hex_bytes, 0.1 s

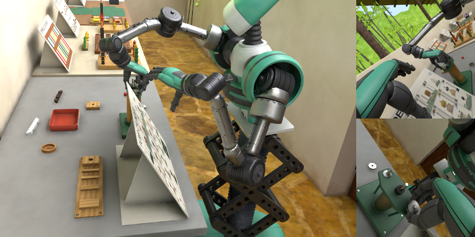R -130 526 1227, 2 100 -1, 81 -1 59, 23, tips 16 26 124, 23 65 124, 6 64 124, -10 43 56, -22 42 51. L -16 419 978, -40 80 45, 54 60 -59, 96, tips 15 12 123, 21 -106 124, 4 -106 125, -13 -107 122, -28 -104 102. Base. Camera 1536, 3 46 89, 100 -7 0

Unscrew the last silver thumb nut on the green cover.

800800800800800800E8D7F67E8807800800800800800800800800800800800800800800800800800800000800800800800800800800800800800800800800800800800800800
